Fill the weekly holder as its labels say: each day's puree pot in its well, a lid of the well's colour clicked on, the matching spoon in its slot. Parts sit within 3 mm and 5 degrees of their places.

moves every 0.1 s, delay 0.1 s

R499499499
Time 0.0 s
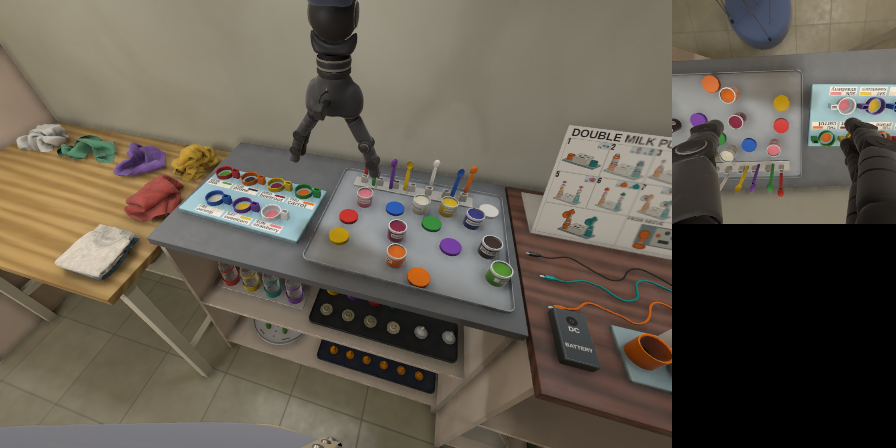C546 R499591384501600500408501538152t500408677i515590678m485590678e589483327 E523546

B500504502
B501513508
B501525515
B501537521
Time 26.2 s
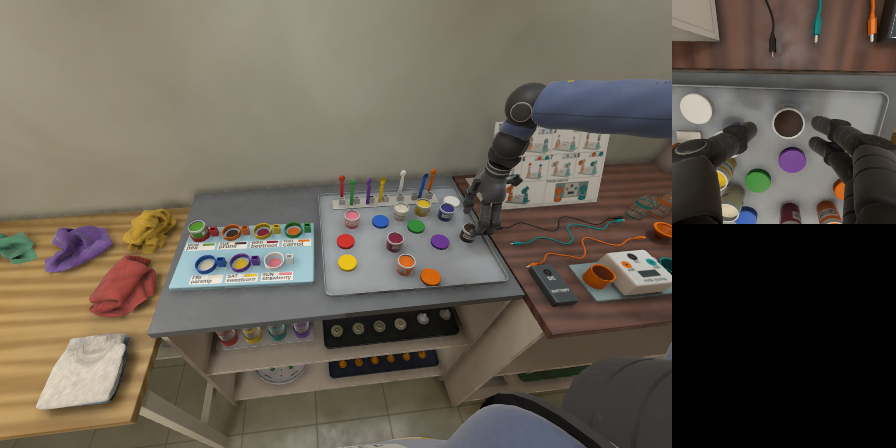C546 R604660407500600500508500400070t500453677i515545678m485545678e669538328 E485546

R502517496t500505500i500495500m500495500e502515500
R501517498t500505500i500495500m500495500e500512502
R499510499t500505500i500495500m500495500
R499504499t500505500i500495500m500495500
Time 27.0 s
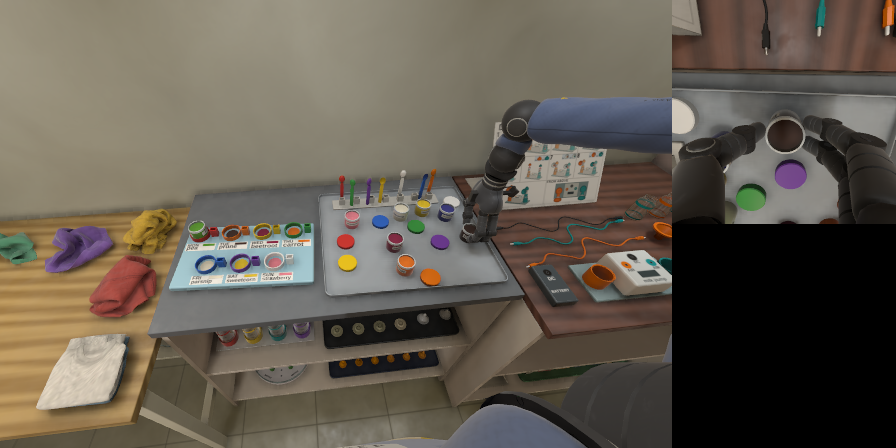C546 R605669406500600500508500400046t500466677i515534678m485534678e669543328 E485546

Rt500500499i500495500m500499500
Rt500505498i500497499m500496499
Rt500510497i500494498m500493498
R499497498t500515496i500492497m500490497
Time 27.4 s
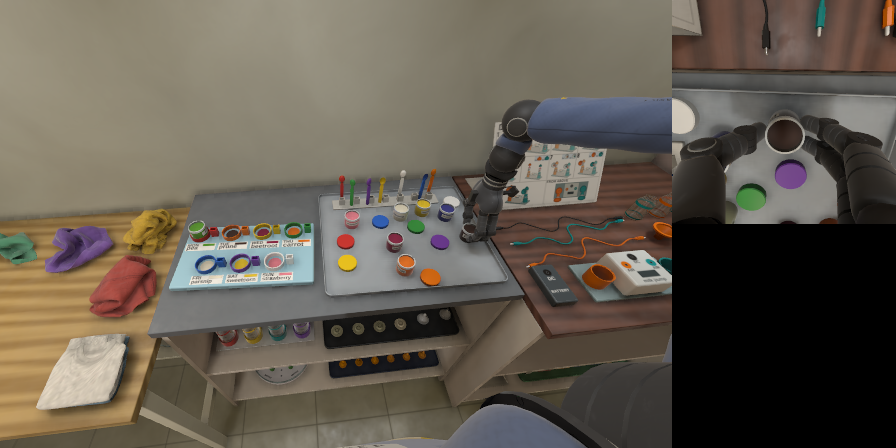C546 R605669406500600500508500400042t500467677i515531678m485532678e669543328 E485546

R498489498t500513497i500492498
R496479499
R486471499
R474467499
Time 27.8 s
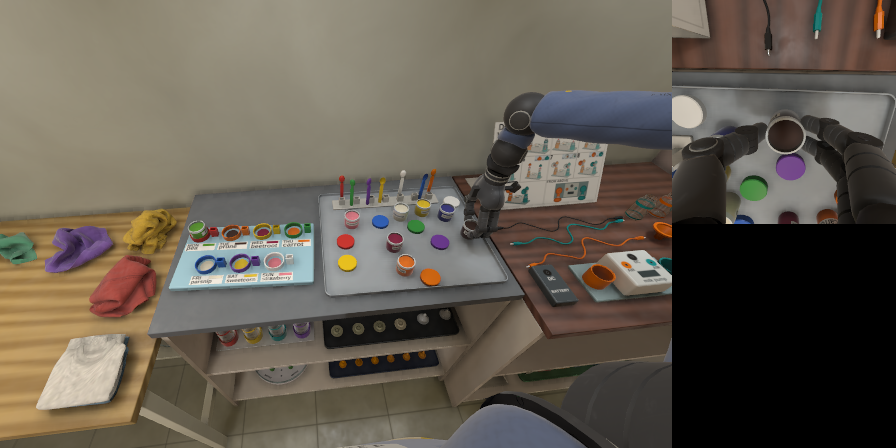C546 R604663406500600501508501400041t500468677i515531678m485532678e670542327 E485546

R461469500e484484519
R452476499
R446483499e474483530
R444488500e471483532
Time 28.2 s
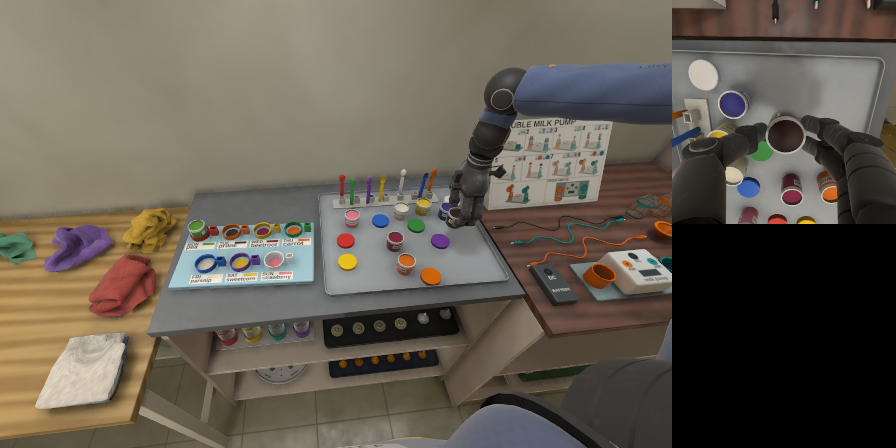C546 R587651406500600501508501400041t500468677i515531678m485532678e664535334 E485546

R445492500e467485533
R444494499e466488532
R444496499e467492530
R443497499e464496531
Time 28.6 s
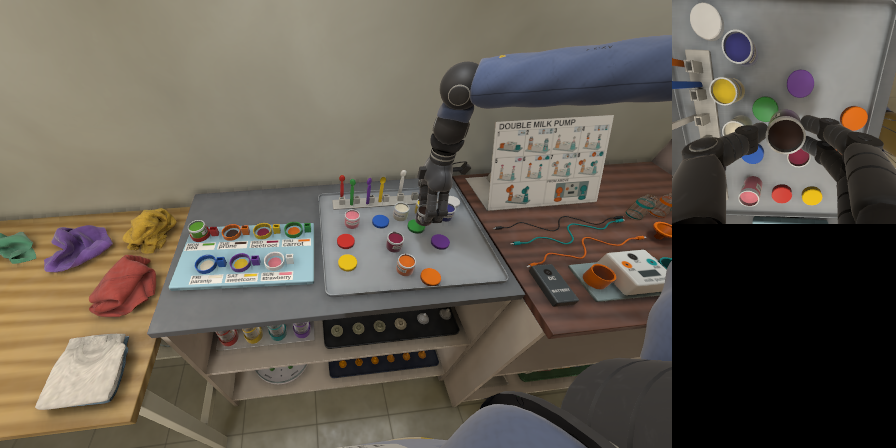C546 R563649406501600500508500400041t500468677i515531678m485532678e650528348 E485546

R443498499e462496530
R444498499500500501500e461496528
R444498499e459497527
R444497499e458498526
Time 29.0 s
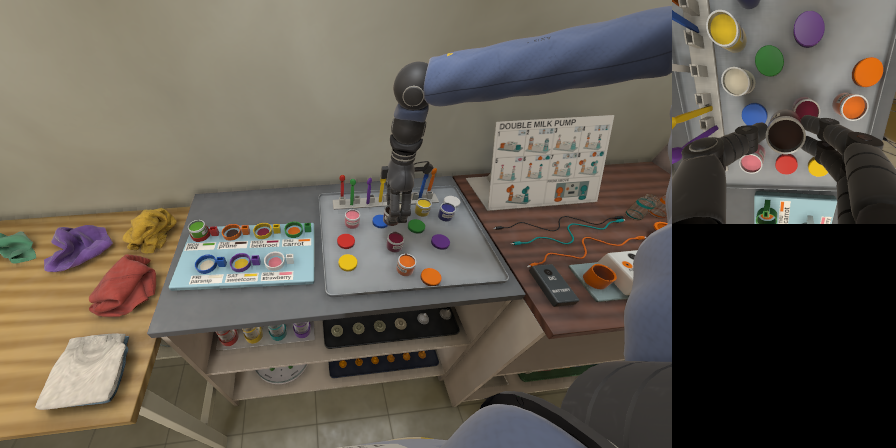C546 R539649406501600500507500400041t500468677i515531678m485532678e632525362 E485546

R443498498e456500525
R444498499e455501523
R443498499500500501500e455501521
R443498499e455501519
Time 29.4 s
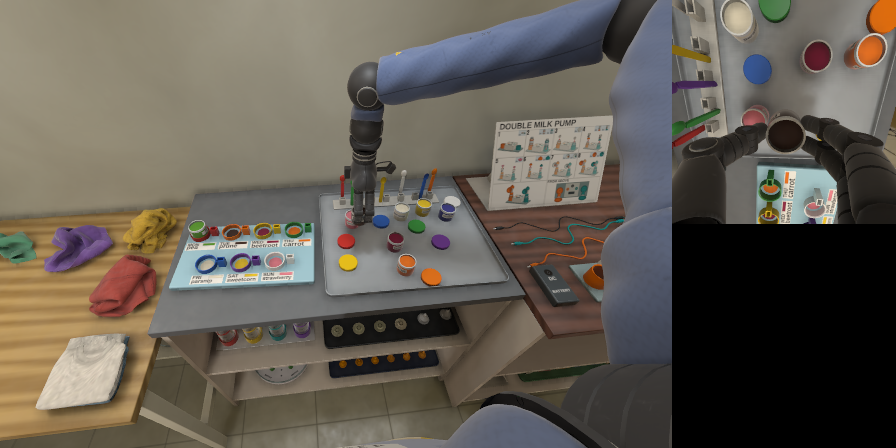C546 R515649406501600500507500400041t500468677i515531678m485532678e612524373 E485546

R443498499e452503518
R445498499e452504516
R444499499e451503514
R443498499e451504512
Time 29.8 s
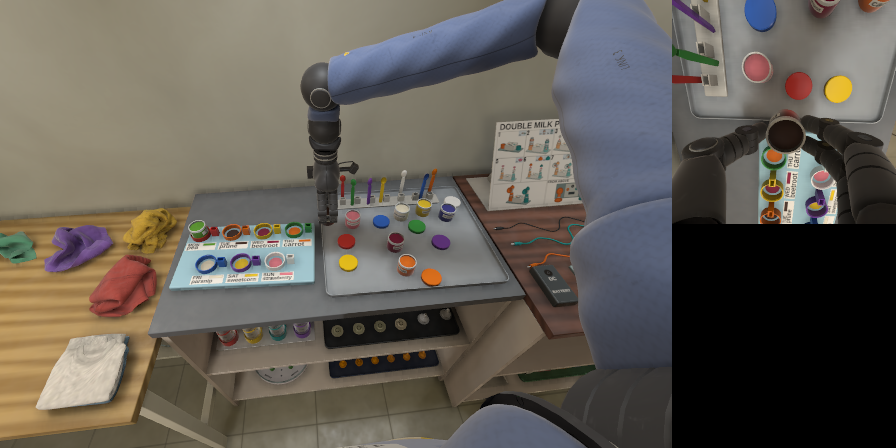C546 R490649405501600500507500400041t500468677i515531678m485532678e590524380 E485546

R444497499e450505510
R444498499e449505508
R444499499e450506506
R444499499e449507504
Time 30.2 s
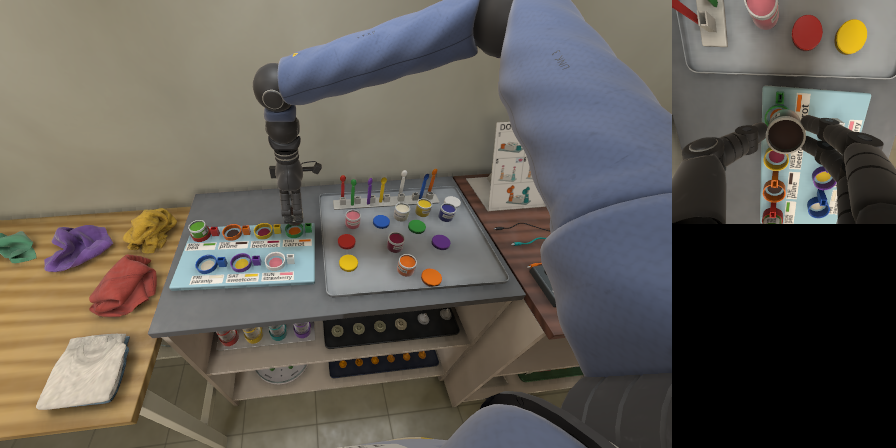C546 R466649406501600500507500400041t500468677i515531678m485532678e568524385 E485546

R445499499e449507502
R444500498e449508500
R444502498e446507497
R446504499
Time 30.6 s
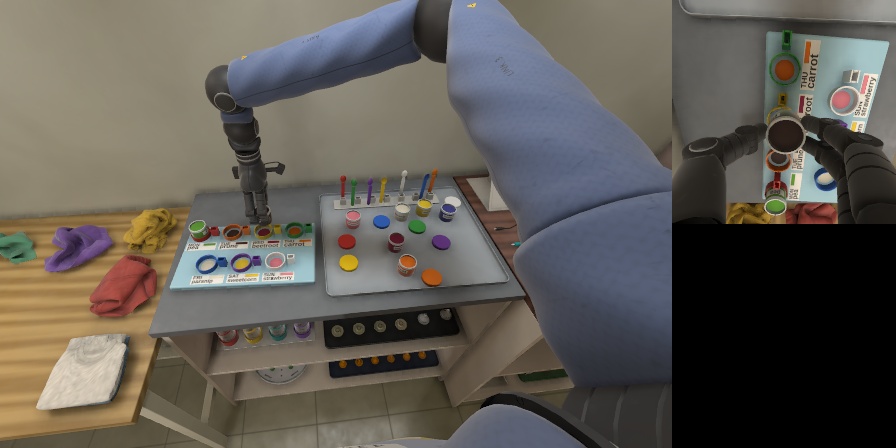C546 R442650405500600500507499400041t500468677i515531678m485532678e545527385 E485546

R452504499
R459505499
R469507499
R477509499
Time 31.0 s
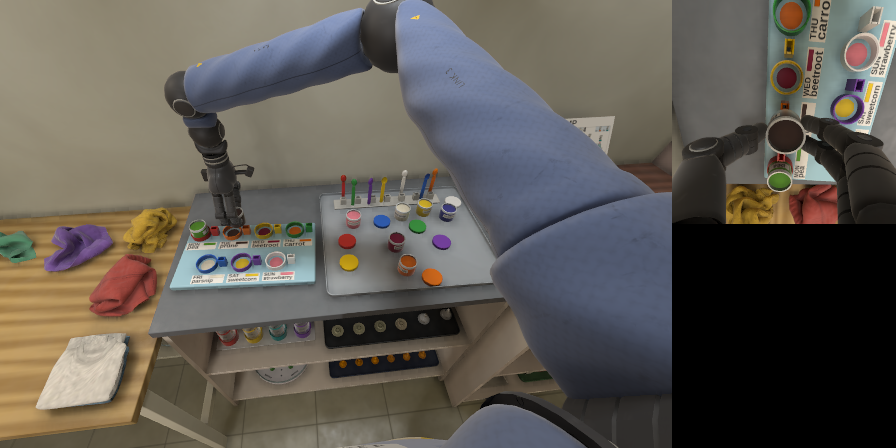C546 R423652406501600500507500400041t500468677i515531678m485532678e525530383 E485546

R486508499
R493506499
R497503498
hold
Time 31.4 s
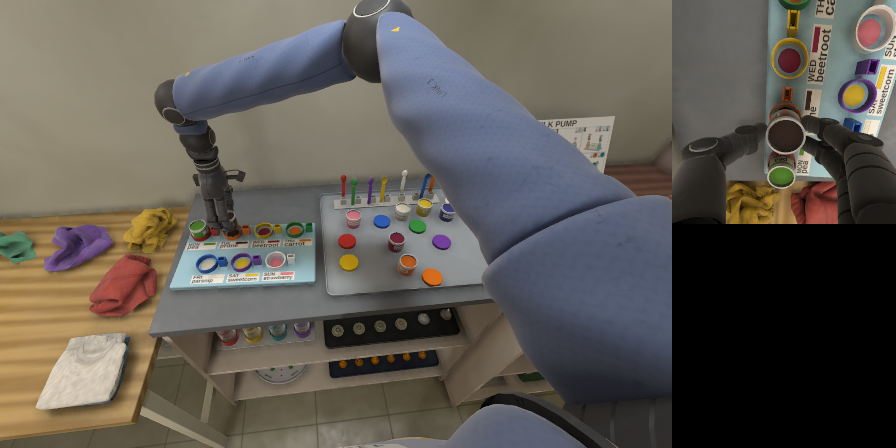C546 R418656406500600500507500400041t500468677i515531678m485532678e518533381 E485546

hold
hold
hold
R500499498
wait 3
